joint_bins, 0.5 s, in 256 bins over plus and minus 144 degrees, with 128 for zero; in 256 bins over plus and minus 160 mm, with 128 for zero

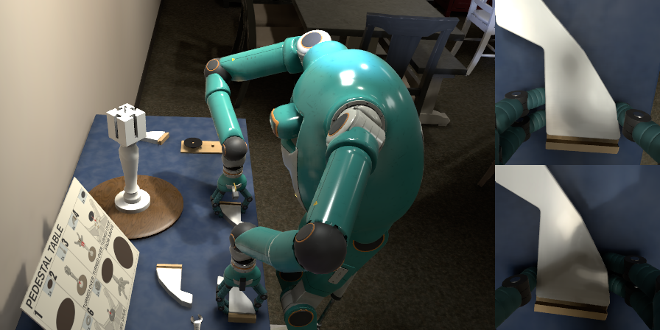R joints 77 36 -98 116 56 -71 96, 289 -62 17, 1 -1 -100, 99 15 1, 57, tips 0 -42 145, 12 30 147, -12 33 147. L joints 50 80 -81 126 -127 58 -114, 277 320 17, 0 1 -100, -100 4 0, 57, tips 0 41 145, 12 -33 146, -12 -33 147. Torso joints 460. Base. Camera 382 1198 1059, -9 -82 -56, -100 6 7

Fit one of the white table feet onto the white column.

130 130 130 132 131 126 128 78 128 139 124 128 119 125 128 119 125 130 131 129 132 131 130 129 84 128 124 126 128 131 126 128 132 127 128 128 128 128
